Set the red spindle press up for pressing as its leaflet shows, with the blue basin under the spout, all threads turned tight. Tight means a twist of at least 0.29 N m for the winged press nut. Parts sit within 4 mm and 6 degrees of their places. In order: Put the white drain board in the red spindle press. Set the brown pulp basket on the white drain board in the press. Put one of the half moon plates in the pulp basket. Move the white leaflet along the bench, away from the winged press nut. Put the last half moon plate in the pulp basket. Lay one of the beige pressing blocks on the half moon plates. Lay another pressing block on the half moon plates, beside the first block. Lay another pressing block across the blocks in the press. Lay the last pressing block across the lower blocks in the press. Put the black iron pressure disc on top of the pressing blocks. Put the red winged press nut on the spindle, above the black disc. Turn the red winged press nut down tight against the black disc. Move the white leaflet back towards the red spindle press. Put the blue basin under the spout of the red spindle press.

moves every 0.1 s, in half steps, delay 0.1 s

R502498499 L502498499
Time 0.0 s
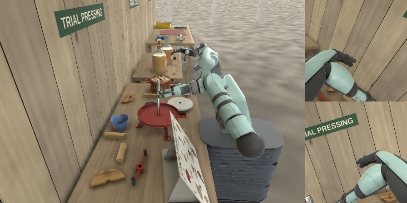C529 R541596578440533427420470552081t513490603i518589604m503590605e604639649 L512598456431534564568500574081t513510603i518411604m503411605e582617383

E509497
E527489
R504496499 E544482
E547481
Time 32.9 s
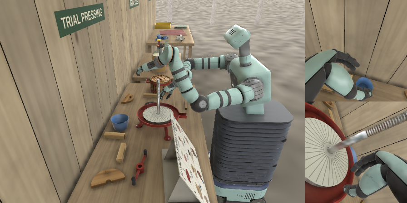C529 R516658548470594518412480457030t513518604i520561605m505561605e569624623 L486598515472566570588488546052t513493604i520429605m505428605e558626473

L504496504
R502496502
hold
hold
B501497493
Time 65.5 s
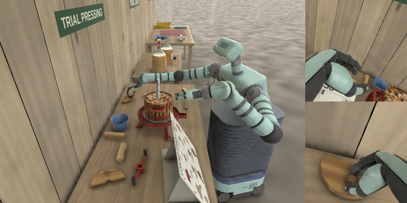C529 R449694628481591462410500545021t513521604i520554605m505555605e553656643 L532610467453543577585500553030t513482604i520440605m505439605e628638426

Rt500504500i500496500m500496500
Ri500496500m500496500
Rt500504500i500496500m500496500
Rt500499500i500496500m500496500
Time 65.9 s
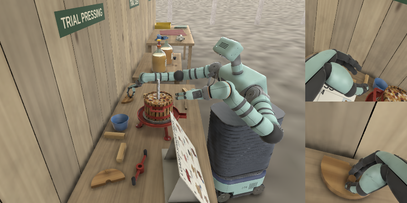C529 R449694628481591462410500545013t513524604i520549605m505551605e553656643 L532610467453543577585500553030t513482604i520440605m505439605e628638426

Ri500501500m500496500
Rt500503499i500499499m500499499
Rt501510498i499497499m500498499
Rt501513497i499495498m500498498
Rt501509498i499496499m500498499
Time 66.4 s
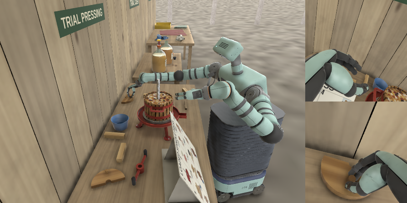C529 R449694628481591462410500545010t513525604i520548605m505549605e553656643 L532610467453543577585500553030t513482604i520440605m505439605e628638426

Rt501509497i499495498m500496498
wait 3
Rt501510497
Ri499495498m499496498
hold
Rt501511497i499494498
hold
Rm500495498
R506492501t501511497
R506484501t501512497
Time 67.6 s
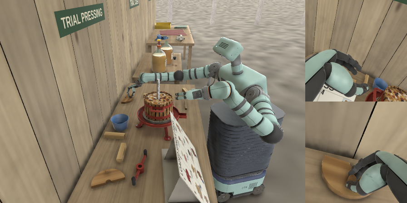C529 R449694628481591462410500545009t513527604i520548605m505549605e553656643 L532610467453543577585500553030t513482604i520440605m505439605e628638426

R507468497
R510454492i498493498
R520448482500498500500t501512496
R533446470500496500500m500494497
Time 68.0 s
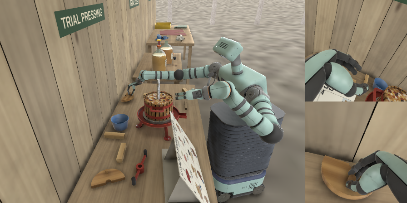C529 R451687627481591462410500544009t513527604i520548605m505549605e554654645 L532610467453543577585500553030t513482604i520440605m505439605e628638426

R546450455500492502500e514496530
R555456442500492502500e515496528
R560462437500492500500
R561464435500490498500
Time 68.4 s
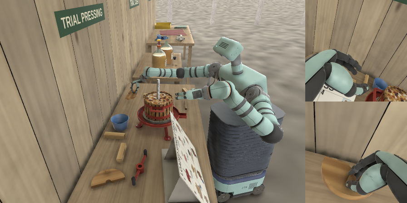C529 R461678616482591462408499540009t513527604i520548606m506549605e557653653 L532610467453543577585500553030t513482604i520440605m505439605e628638426

R558466439498490498500
R552468446498492500500
R539476459498494500500
R526484473 L504496501
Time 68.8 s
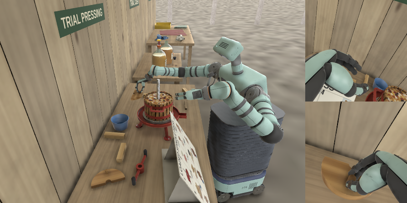C529 R472671603484591461406499535009t513527604i520548606m506549605e559653656 L532610467453543577585500553030t513482604i520440605m505439605e628638426

R515490487
R507494497500498500500
hold
hold
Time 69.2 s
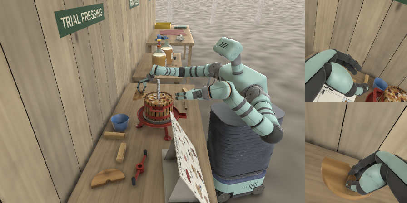C529 R474670601485591460406499533009t513527604i520548606m506549605e559652656 L532610467453543577585500553030t513482604i520440605m505439605e628638426

hold
hold
R500496500
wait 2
Ri498492497m499495498
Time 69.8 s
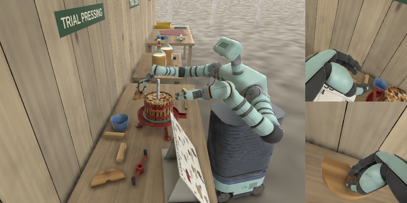C529 R474670601486591460406500533009t513527604i520548606m506549605e559652656 L532610467453543577585500553030t513482604i520440605m505439605e628638426

hold
hold
B500503497
B502513490
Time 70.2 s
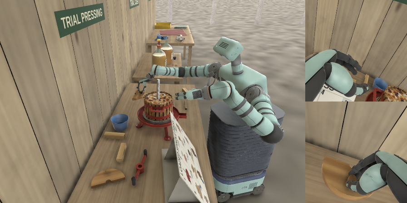C529 R474670601485591460406500533009t513527604i519548606m505549605e559652656 L532610467453543577585500553030t513482604i520440605m505439605e628638426

B504526479
L502500490502500500500 B506539468
B508549460
B509555455
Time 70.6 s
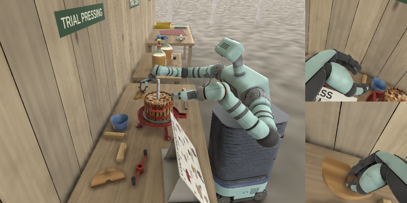C529 R478671602483590461409500540009t513527604i519548606m505549605e565652652 L525610465459543580589500546030t513482604i520440605m505439605e621638418

R502494500 B510558452
B510558452
B509555455
B508549460
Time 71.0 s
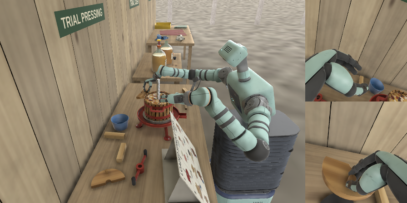C529 R486670603477591464415499553009t513527604i519548606m505549605e579652640 L513610460471543585595500533030t513482604i520440605m505439605e600638401

L504496502 B506539468
B504526478
B502513489
hold
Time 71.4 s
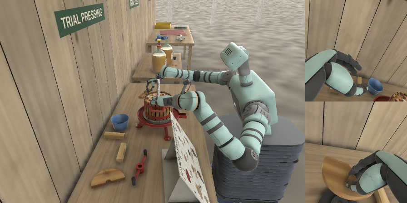C529 R490670602474591467420499560009t513527604i519548606m505549605e588652630 L504611457478543588597500524030t513482604i520440605m505439605e585638390

hold
hold
R502496496
Rt500511497i499491496
